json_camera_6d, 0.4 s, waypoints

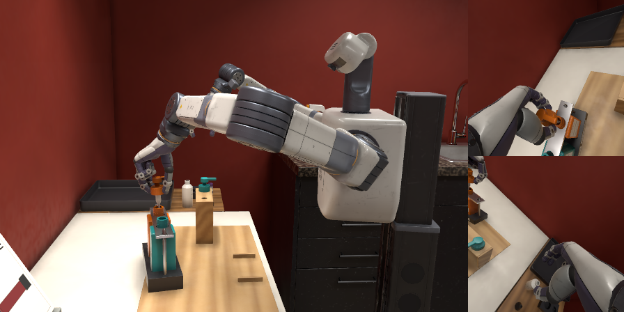R -109 -80 1495, -2 98 20, -97 3 -25, 52, tips 15 13 125, 24 80 126, 7 80 125, -10 40 66, -22 39 59. L -194 80 1097, 4 98 19, 90 5 -43, 28, tips 15 -24 124, 24 -66 126, 7 -67 125, -10 -43 56, -22 -41 51. Base. Camera 1317, 2 -98 -20
{"right": {"position": [-0.109, -0.080, 1.495], "rotation": [0.250, 0.200, -0.948, -0.968, 0.031, -0.249], "gripper": 0.052, "thumb": [0.015, 0.013, 0.125], "index": [0.024, 0.080, 0.126], "middle": [0.007, 0.080, 0.125], "ring": [-0.010, 0.040, 0.066], "little": [-0.022, 0.039, 0.059]}, "left": {"position": [-0.194, 0.080, 1.097], "rotation": [0.432, -0.191, 0.881, 0.901, 0.045, -0.432], "gripper": 0.028, "thumb": [0.015, -0.024, 0.124], "index": [0.024, -0.066, 0.126], "middle": [0.007, -0.067, 0.125], "ring": [-0.010, -0.043, 0.056], "little": [-0.022, -0.041, 0.051]}, "base": [0.000, 0.000, 0.000]}

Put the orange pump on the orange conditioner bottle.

{"right": {"position": [-0.110, -0.080, 1.495], "rotation": [0.250, 0.199, -0.948, -0.968, 0.032, -0.248], "gripper": 0.052, "thumb": [0.015, 0.014, 0.125], "index": [0.024, 0.080, 0.126], "middle": [0.006, 0.080, 0.125], "ring": [-0.010, 0.040, 0.066], "little": [-0.021, 0.039, 0.059]}, "left": {"position": [-0.196, 0.115, 1.105], "rotation": [0.431, -0.182, 0.884, 0.899, 0.003, -0.438], "gripper": 0.013, "thumb": [0.017, -0.039, 0.121], "index": [0.023, -0.058, 0.124], "middle": [0.006, -0.061, 0.123], "ring": [-0.010, -0.043, 0.056], "little": [-0.021, -0.041, 0.051]}, "base": [0.000, 0.000, 0.000]}
